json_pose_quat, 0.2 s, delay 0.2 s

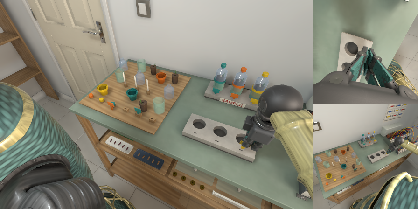R 563 -478 97, 15 1 -99, -98 -13 -16, 2. Camera 120 -429 627, 56 45 -70, 59 -81 -5
{"arm": {"position": [0.563, -0.478, 0.097], "rotation": [0.056, -0.750, 0.656, -0.055], "gripper": 0.002}}

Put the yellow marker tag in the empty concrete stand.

{"arm": {"position": [0.564, -0.476, 0.088], "gripper": 0.000}}
